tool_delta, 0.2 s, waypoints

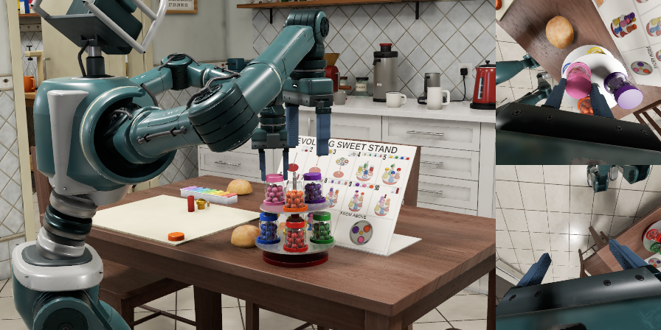R 103 204 1288, -1 100 0, -37 0 93, 110. L 60 365 1805, 1 100 1, 100 -1 -4, 45. Base. Camera 575, 0 18 98, 100 2 0

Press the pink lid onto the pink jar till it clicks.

R498500501500500500500 L499500517501500500490 B500500500
